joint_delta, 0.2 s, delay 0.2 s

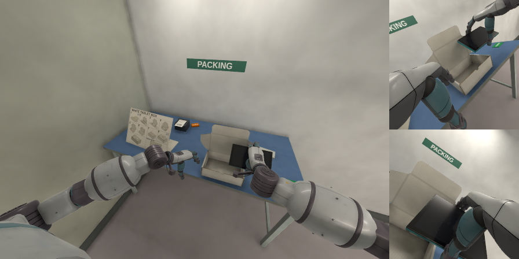R joints 60 48 -76 120 -12 -72 86, 692 -128 995, 56 -2 -83, 83 -4 56, 119, tips 21 -14 152, 30 135 150, 6 134 152. L joints 24 53 -31 121 44 -49 22, 582 188 933, 13 -21 -97, -88 43 -21, 105, tips 21 5 153, 30 -120 155, 6 -121 154. Torso joints 555. Base. Head 17 36. Camera 131 25 1551, 78 23 -58, 29 -96 0

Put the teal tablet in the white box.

R485385471448349451519494t500532505i499479505m501485502 L497506495496523524476500t500500500i500500500m500500500 B500500500
